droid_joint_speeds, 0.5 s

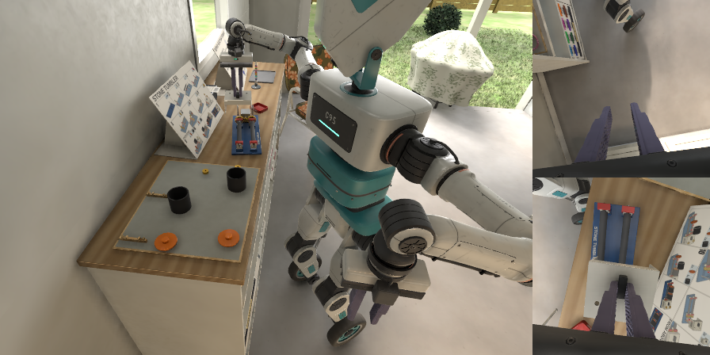R joints 82 116 -61 111 -78 109 -68, 215 -555 206, 0 1 -100, 92 -40 0, 13. L joints 98 88 -79 115 -81 107 -96, 340 430 178, 0 0 -100, -82 58 0, 32. Torso joints 371. Base. Camera 640 590 750, -34 -69 -64, -90 43 2

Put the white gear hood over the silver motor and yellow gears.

[-0.30, 0.38, -0.26, -0.23, 0.02, -0.46, -0.68, 1.00, 0.00, 0.00, 0.00, 0.00, 0.00, 0.00, 0.00, 0.75, -0.001, 0.000, 0.000, 0.000]
